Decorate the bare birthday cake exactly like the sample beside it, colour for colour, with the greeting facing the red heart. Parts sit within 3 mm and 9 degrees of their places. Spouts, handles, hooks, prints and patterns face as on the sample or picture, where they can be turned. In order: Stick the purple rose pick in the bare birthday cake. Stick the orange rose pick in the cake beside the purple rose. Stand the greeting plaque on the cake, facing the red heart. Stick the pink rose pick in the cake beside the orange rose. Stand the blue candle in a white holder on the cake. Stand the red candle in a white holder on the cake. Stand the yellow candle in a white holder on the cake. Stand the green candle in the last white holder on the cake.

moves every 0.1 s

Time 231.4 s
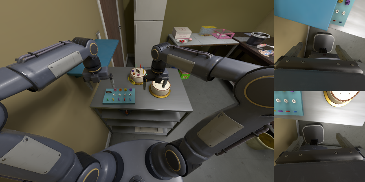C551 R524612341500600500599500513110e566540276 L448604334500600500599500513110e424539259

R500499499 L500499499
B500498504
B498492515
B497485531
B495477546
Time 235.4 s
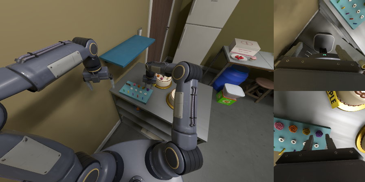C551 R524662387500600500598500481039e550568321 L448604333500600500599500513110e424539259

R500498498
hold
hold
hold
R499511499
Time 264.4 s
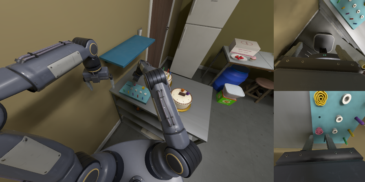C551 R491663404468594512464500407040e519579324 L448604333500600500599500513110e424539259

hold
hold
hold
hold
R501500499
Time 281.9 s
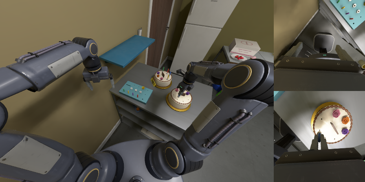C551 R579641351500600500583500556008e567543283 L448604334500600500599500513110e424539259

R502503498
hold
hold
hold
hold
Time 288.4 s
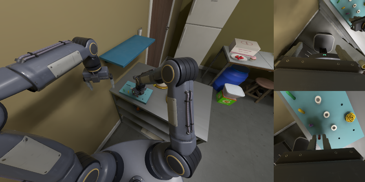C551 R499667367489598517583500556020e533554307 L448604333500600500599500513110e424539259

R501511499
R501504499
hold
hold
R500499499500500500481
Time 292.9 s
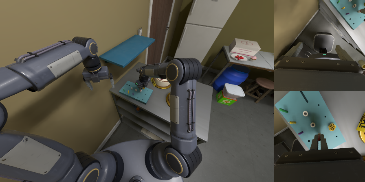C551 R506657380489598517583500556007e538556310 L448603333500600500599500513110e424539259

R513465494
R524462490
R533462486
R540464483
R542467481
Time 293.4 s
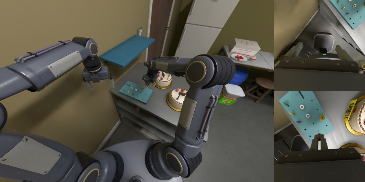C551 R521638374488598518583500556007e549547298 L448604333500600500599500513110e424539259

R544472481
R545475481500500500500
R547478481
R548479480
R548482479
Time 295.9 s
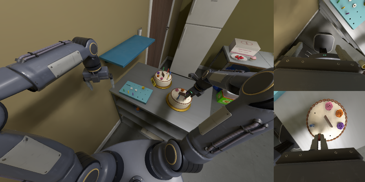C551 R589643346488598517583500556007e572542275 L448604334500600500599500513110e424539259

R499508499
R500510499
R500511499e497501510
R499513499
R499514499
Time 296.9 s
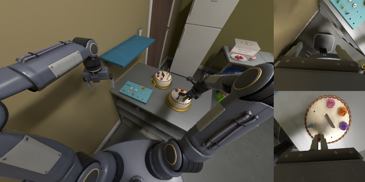C551 R589650347488598517583500556007e572543280 L448604334500600500599500513110e424539260

hold
hold
hold
hold
hold
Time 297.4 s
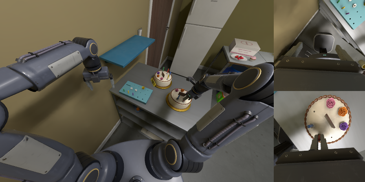C551 R589650346488598517583500556007e572543280 L448604334500600500599500513110e424539260

R500501499500500500512
hold
hold
hold
R499495499
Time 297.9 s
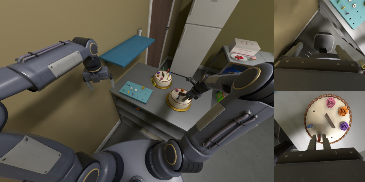C551 R589651346488598517583500556019e572544280 L448604334500600500599500513110e424539259

R499488499
R499479500
R500471499
R494469501500499500500
R479476505501497500500
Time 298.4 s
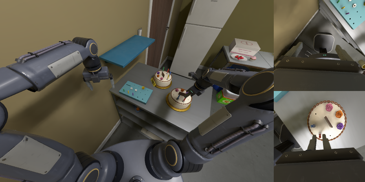C551 R587639347488598517582500557019e571542274 L448604334500600500599500513110e424539259

R462484510502495501500
R450492513502494501500
R445497515502494502500
R442500516502494502500
R441502515502494502500
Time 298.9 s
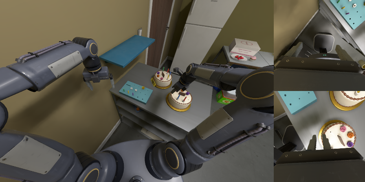C551 R561636355484597519576500565019e569541274 L448604334500600500599500513110e424539259

R443503515502494502500
R443504515502494502500
R445505515502495502500
R444505515502495502500
R443506515502494502500
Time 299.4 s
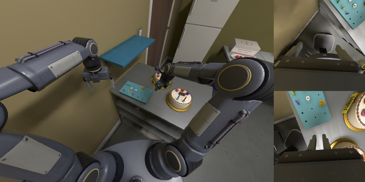C551 R532639363479596520569500572019e562542284 L448604334500600500599500513110e424539259

R443507515502494502500
R444509515502494502500
R443510515502494502500
R444511515502494502500
R443511515502494502500
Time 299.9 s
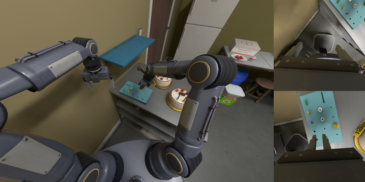C551 R504645371474595520561500579019e549546298 L448604334500600500599500513110e424539259

R445513515502494502500e467516525
R446516514502494502500e467518525
R452520513502494502500e470521524
R458522511501494503500
R474522506501496502500
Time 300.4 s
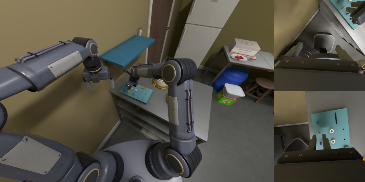C551 R479654378469593519553500585019e534556310 L448604333500600500599500513110e424539259

R488517503501497502500
R497509500
hold
hold
hold
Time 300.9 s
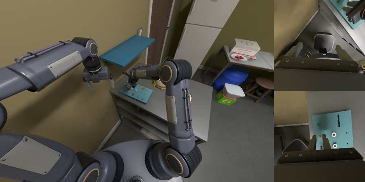C551 R477658378467593519551500586019e533559313 L448604333500600500599500513110e424539259

R501507500
R501516500
R501523500
R500522500
R500517499
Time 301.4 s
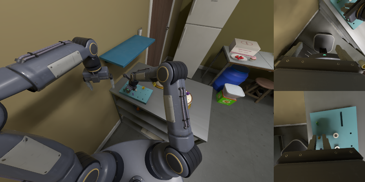C551 R477667378468593519551500586019e531563316 L448604333500600500599500513110e424539259

R501511499
hold
R500501499
hold
R500499499500500499481
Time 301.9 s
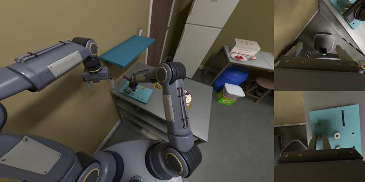C551 R477669378468593519551500586019e531564318 L448604333500600500599500513110e424539259

hold
hold
hold
hold
hold
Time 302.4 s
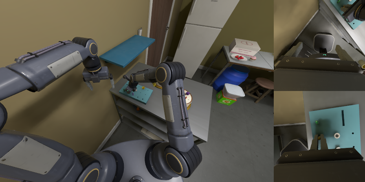C551 R477669378468593519551500586007e530564318 L448604333500600500599500513110e424539259

R501497499
R500492499
R500487499
R500483499
R507478502
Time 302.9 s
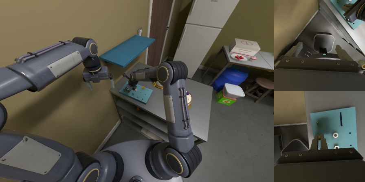C551 R477664378468593519551500586007e531562316 L448604333500600500599500513110e424539259

R518473506
R531473512
R541479516
R538491514
R525505509
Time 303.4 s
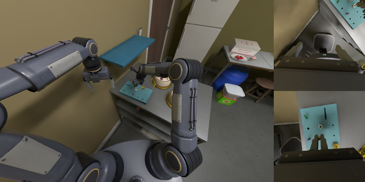C551 R493655385468593519551500586007e542559314 L448604333500600500599500513110e424539259

R510511503
R503508500
hold
R500499499
hold
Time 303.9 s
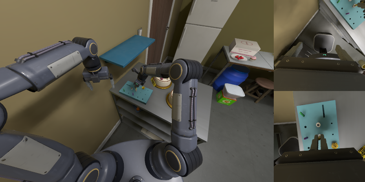C551 R495658385468593519551500586007e543560315 L448604333500600500599500513110e424539259

R500501500
R500504499501501501500
R500506499
R500506499
R500506499
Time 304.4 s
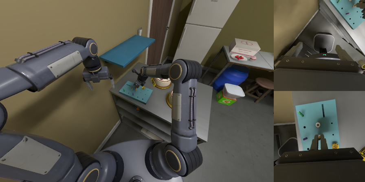C551 R495660386468593520552500586007e543561316 L448604333500600500599500513110e424539259

R500506499
R500507499
R500508499
R500510499
R499512500
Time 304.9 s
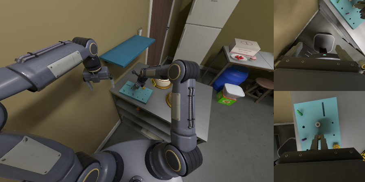C551 R494663386468592520552500586007e543563318 L448604334500600500599500513110e424539259

R499512500
hold
hold
hold
hold
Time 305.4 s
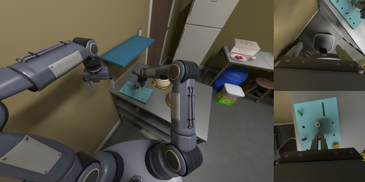C551 R494663387467592520552500586007e543563319 L448604334500600500599500513110e424539260

R500502499
R500492499
R500484499
R503477498
R512475495
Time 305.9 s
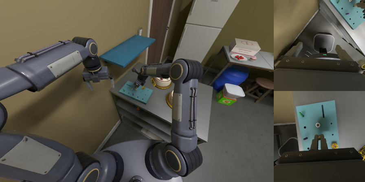C551 R495657385468593520552500586007e544560315 L448604333500600500599500513110e424539259

R524476491
R537477488
R546479486e526484479
R550482485
R550484485
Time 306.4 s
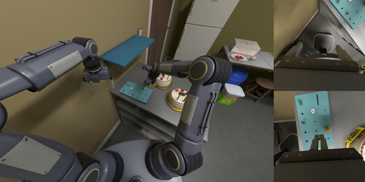C551 R516647380467592520552500586007e555552305 L448604333500600500599500513110e424539259

R549486485
R550487484
R550488484
R550489484
R550489485
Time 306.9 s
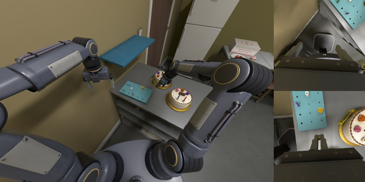C551 R541641372467592520552500586007e568548293 L448604334500600500599500513110e424539259

R551490485
R551492484
R551494484
R548497485
R544500486
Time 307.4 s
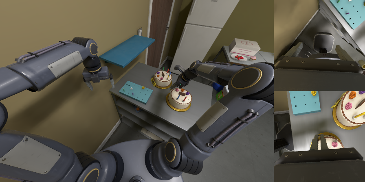C551 R567638365467592520552500586007e575546285 L448604334500600500599500513110e424539259

R531506490
R519510494
R507508497
hold
hold
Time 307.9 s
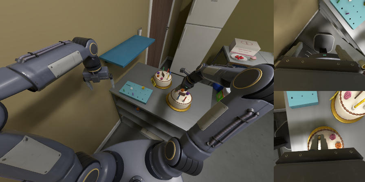C551 R574641362467592520552500586007e577547285 L448604334500600500599500513110e424539259

hold
hold
hold
R498499499
hold
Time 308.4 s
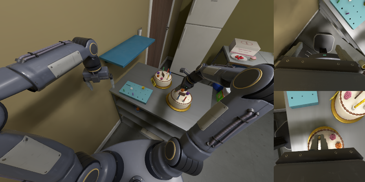C551 R574641363468593520552500586007e577547285 L448604334500600500599500513110e424539259

R498499499
hold
hold
R499503499
R499507500500499499500
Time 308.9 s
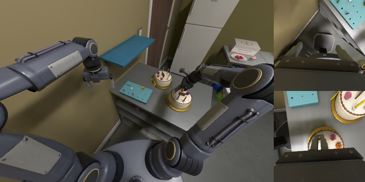C551 R574642363468593520552500586007e577547285 L448604334500600500599500513110e424539259

R499508500
R500507500
R500509499
R500511498
R499513499
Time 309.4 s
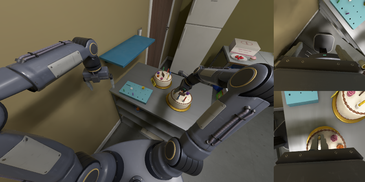C551 R574647363468593519551499586007e578549287 L448604334500600500599500513110e424539259

R499513499
R499509499
hold
hold
hold
